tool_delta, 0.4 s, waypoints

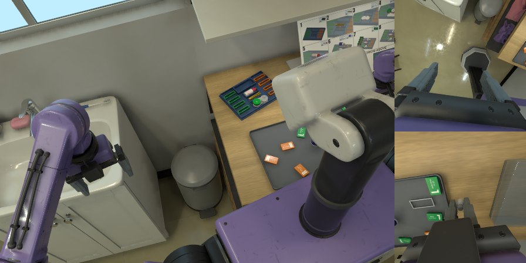R 487 978 729, 0 100 0, 95 0 30, 18. L -294 623 321, 0 100 0, 92 0 40, 94. Base. Camera 1827, -12 82 56, 99 14 0

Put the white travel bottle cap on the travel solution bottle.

R484421453500499403482 L500499500500500500500 B500500500
